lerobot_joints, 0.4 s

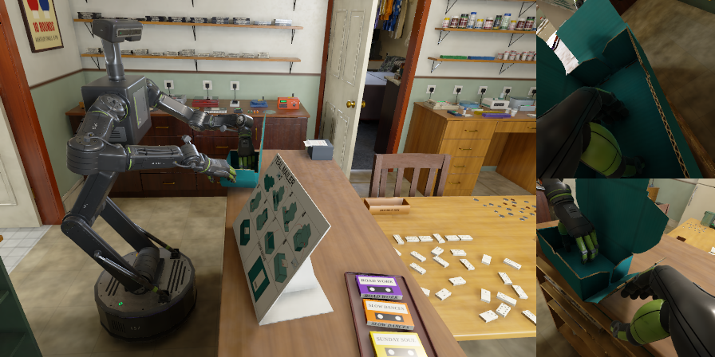R joints 48 83 -63 114 106 -32 2, 425 -261 971, -5 47 -88, 93 35 13, 41, tips 16 28 126, 20 81 127, 4 87 125, -12 95 121, -28 96 106. L joints 55 11 -49 69 73 -78 -49, 523 -13 897, 1 0 -100, -2 100 0, 62, tips 15 -10 124, 21 -86 125, 4 -87 125, -13 -88 122, -27 -89 109. Torso joints 455. Base. Camera 503 -1401 1538, 9 89 -44, 100 -9 3
{"right_j1.pos": 48.3, "right_j2.pos": 82.9, "right_j3.pos": -62.9, "right_j4.pos": 114.4, "right_j5.pos": 105.7, "right_j6.pos": -31.6, "right_j7.pos": 2.1, "right_grip.pos": 43, "right_thumb_x.pos": 16.2, "right_thumb_y.pos": 27.6, "right_thumb_z.pos": 125.5, "right_index_x.pos": 20.2, "right_index_y.pos": 81.0, "right_index_z.pos": 127.4, "right_middle_x.pos": 3.9, "right_middle_y.pos": 86.9, "right_middle_z.pos": 125.2, "right_ring_x.pos": -12.1, "right_ring_y.pos": 95.3, "right_ring_z.pos": 121.3, "right_little_x.pos": -27.8, "right_little_y.pos": 96.4, "right_little_z.pos": 106.0, "left_j1.pos": 54.6, "left_j2.pos": 11.4, "left_j3.pos": -49.0, "left_j4.pos": 69.3, "left_j5.pos": 72.8, "left_j6.pos": -77.6, "left_j7.pos": -49.4, "left_grip.pos": 64, "left_thumb_x.pos": 15.3, "left_thumb_y.pos": -9.6, "left_thumb_z.pos": 124.2, "left_index_x.pos": 20.5, "left_index_y.pos": -85.9, "left_index_z.pos": 125.2, "left_middle_x.pos": 3.7, "left_middle_y.pos": -87.2, "left_middle_z.pos": 124.7, "left_ring_x.pos": -12.9, "left_ring_y.pos": -88.3, "left_ring_z.pos": 121.6, "left_little_x.pos": -27.4, "left_little_y.pos": -89.5, "left_little_z.pos": 109.1, "t1.pos": 455.2, "forward.pos": 0.0, "left.pos": 0.0, "turn_left.pos": 0.0}

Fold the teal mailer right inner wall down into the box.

{"right_j1.pos": 52.6, "right_j2.pos": 76.3, "right_j3.pos": -63.2, "right_j4.pos": 106.7, "right_j5.pos": 116.0, "right_j6.pos": -38.6, "right_j7.pos": -22.8, "right_grip.pos": 79, "right_thumb_x.pos": 15.1, "right_thumb_y.pos": 1.9, "right_thumb_z.pos": 124.6, "right_index_x.pos": 21.5, "right_index_y.pos": 94.6, "right_index_z.pos": 123.6, "right_middle_x.pos": 3.9, "right_middle_y.pos": 91.7, "right_middle_z.pos": 125.2, "right_ring_x.pos": -12.1, "right_ring_y.pos": 91.9, "right_ring_z.pos": 121.4, "right_little_x.pos": -27.8, "right_little_y.pos": 93.0, "right_little_z.pos": 107.8, "left_j1.pos": 53.8, "left_j2.pos": 11.4, "left_j3.pos": -49.5, "left_j4.pos": 68.4, "left_j5.pos": 72.5, "left_j6.pos": -77.2, "left_j7.pos": -50.3, "left_grip.pos": 68, "left_thumb_x.pos": 14.9, "left_thumb_y.pos": -7.3, "left_thumb_z.pos": 124.6, "left_index_x.pos": 21.3, "left_index_y.pos": -87.1, "left_index_z.pos": 125.5, "left_middle_x.pos": 3.7, "left_middle_y.pos": -87.2, "left_middle_z.pos": 125.0, "left_ring_x.pos": -12.8, "left_ring_y.pos": -88.4, "left_ring_z.pos": 121.6, "left_little_x.pos": -27.4, "left_little_y.pos": -90.1, "left_little_z.pos": 109.2, "t1.pos": 455.7, "forward.pos": 0.0, "left.pos": -0.1, "turn_left.pos": 0.0}
